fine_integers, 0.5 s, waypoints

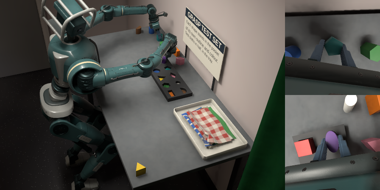R 589 68 48, 0 41 -91, 100 0 0, 28. L 677 356 37, 29 -9 -95, -26 -97 1, 40. Base. Camera -117 -1516 1247, 25 71 -66, 94 -33 0
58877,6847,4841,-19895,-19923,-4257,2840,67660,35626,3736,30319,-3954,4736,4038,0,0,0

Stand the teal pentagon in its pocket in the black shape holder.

58875,6847,5086,-19893,-19920,-4255,4239,67663,35622,4035,30313,-3953,4740,3041,-1,0,-1
